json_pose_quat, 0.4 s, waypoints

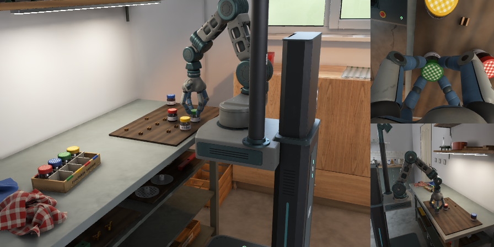R 355 -249 71, 0 0 -100, 81 -58 0, 39, tips 0 -29 157, 29 0 157, 0 29 157, -30 0 156. Base. Camera -393 1319 592, 43 -84 -32, -90 -44 -3
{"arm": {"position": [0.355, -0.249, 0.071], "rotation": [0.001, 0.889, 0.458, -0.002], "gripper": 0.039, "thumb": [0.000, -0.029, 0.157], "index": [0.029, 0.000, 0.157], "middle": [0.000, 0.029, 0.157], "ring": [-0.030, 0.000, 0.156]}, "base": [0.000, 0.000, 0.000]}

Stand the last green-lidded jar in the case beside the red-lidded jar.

{"arm": {"position": [0.355, -0.247, 0.087], "rotation": [0.002, 0.889, 0.458, -0.001], "gripper": 0.023, "thumb": [0.000, -0.016, 0.151], "index": [0.008, 0.000, 0.147], "middle": [0.000, 0.008, 0.147], "ring": [-0.009, 0.000, 0.148]}}
